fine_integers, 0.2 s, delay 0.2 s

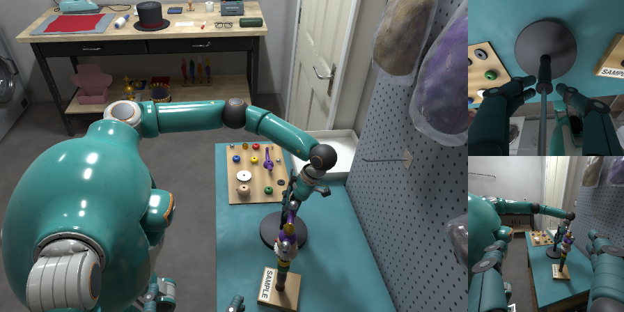R 266 -306 410, 32 95 -7, 94 -31 13, 126, tips 0 -75 146, 12 74 147, -12 74 147. L 520 108 128, -31 8 -95, -24 -97 0, 31, tips 0 24 145, 12 -23 146, -12 -24 146. Base. Camera 323 -564 934, 4 76 -65, 100 -6 -1
26634,-30619,41036,-14586,-11991,-14866,12610,0,-7489,14558,1152,7364,14674,-1151,7364,14674,52024,10752,12833,-30417,3713,4918,3089,0,2435,14492,1152,-2331,14611,-1151,-2397,14632,0,0,0

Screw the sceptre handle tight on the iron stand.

26620,-30616,41050,-14581,-11993,-14868,12610,0,-7487,14559,1151,7361,14675,-1152,7360,14675,52136,10936,12773,-30432,-9946,4829,3147,0,2463,14500,1151,-2417,14610,-1151,-2409,14626,-10,1,-4
